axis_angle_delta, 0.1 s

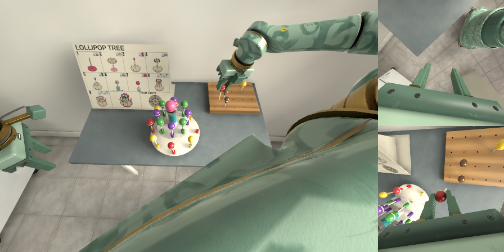R 393 -390 203, 26 10 -96, -30 -94 -18, 25. L 432 219 233, 0 0 -100, -100 -2 0, 48. Base. Head -33 60. Camera 103 -37 638, 42 -28 -86, -55 -83 0

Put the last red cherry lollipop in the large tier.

right position: -1.9 5.5 -1.0; rotation: 0.06 0.01 1.00 11.0; gripper: 0.0
left position: 0.0 0.0 0.0
base: 0.0 0.0 0.0
head: 0.2 0.0
